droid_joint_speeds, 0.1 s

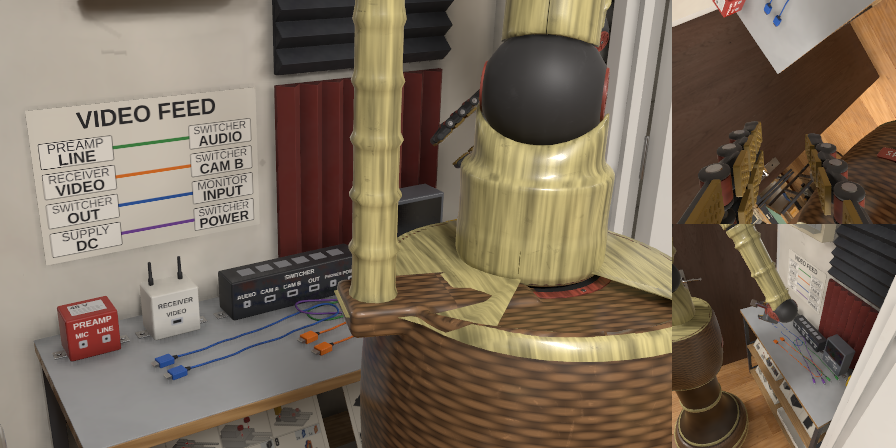R joints 31 15 35 99 35 80 -39, 411 -45 1176, -21 79 -57, -34 -61 -72, 37. Torso joints 406. Camera -718 362 1498, 92 -18 -36, -19 -98 0

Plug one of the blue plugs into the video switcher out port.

[-0.69, -0.24, 0.02, 0.05, -0.27, -0.19, -0.73, 0.72, 0.000]
